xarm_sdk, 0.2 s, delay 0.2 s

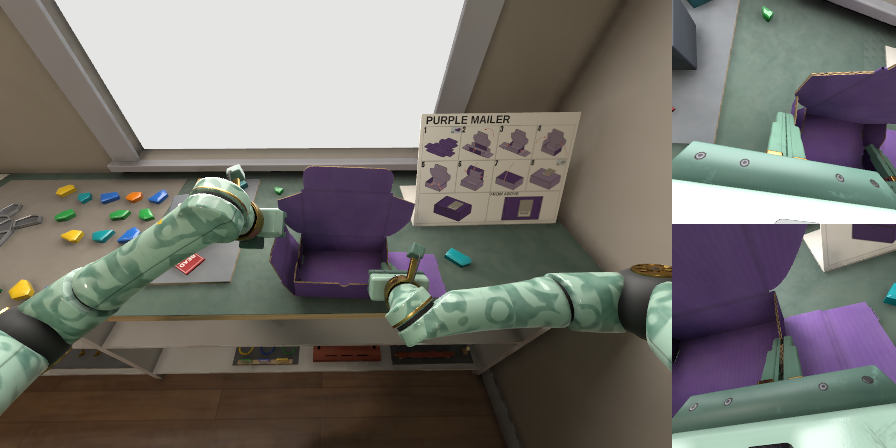R 502 -121 833, 82 1 -58, -1 -100 -3, 2. L 533 138 930, 57 -12 -81, -8 -99 9, 0. Base. Head 0 46. Camera 161 0 1337, 69 0 -72, 0 -100 0
right.set_servo_cartesian([502.1, -121.5, 832.6, -176.8, -54.8, -3.0])
right.set_gripper_position(19)
left.set_servo_cartesian([533.5, 138.2, 930.3, 173.4, -35.3, -0.6])
left.set_gripper_position(0)
base.move(0.0, 0.0, 0.0)
head.move(-0.1, 46.1)

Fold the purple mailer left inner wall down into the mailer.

right.set_servo_cartesian([501.5, -120.4, 830.1, -178.1, -54.8, -2.0])
right.set_gripper_position(4)
left.set_servo_cartesian([531.2, 127.7, 930.6, 174.1, -35.2, -1.0])
left.set_gripper_position(38)
base.move(-0.1, 0.0, 0.0)
